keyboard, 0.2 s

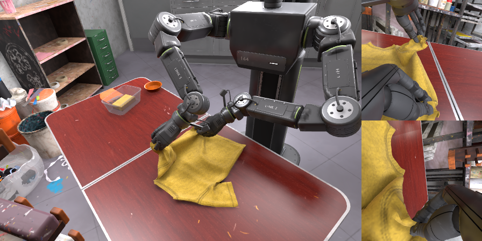R -127 537 573, -50 79 35, -58 0 -82, 0, tips 13 33 105, 18 43 106, 7 43 106, -10 38 102, -23 40 92. L 9 579 707, -64 61 46, 59 0 81, 0, tips 13 -33 105, 18 -45 106, 2 -42 106, -11 -38 102, -23 -40 92. Base. Camera 619, -6 60 80, 99 10 0

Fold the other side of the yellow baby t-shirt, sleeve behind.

-
